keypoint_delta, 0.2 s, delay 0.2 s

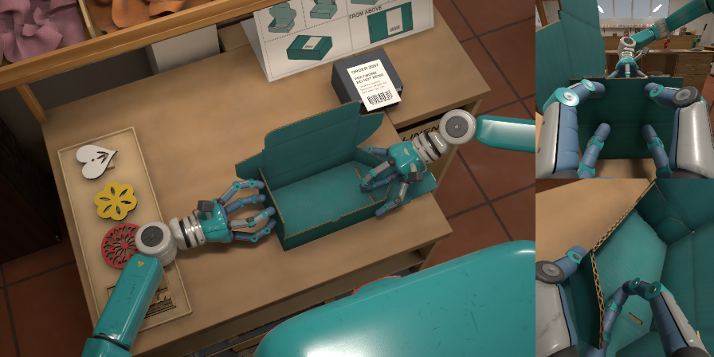R 173 1140 554, -79 53 -31, -37 1 93, 126, tips 0 -62 122, 6 0 122, 0 84 117, -3 0 122. L -34 1074 485, 93 -1 36, 25 -70 -67, 60, tips 0 38 123, 39 0 123, 0 -35 123, -38 0 123. Base. Camera 1168, -2 89 45, 100 2 0

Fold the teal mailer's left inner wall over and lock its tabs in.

R498501500497500508504500492t500518502i488500492m500476510r514500491 L510488504511547494482558496t500500500i500500500m500492502r499500500
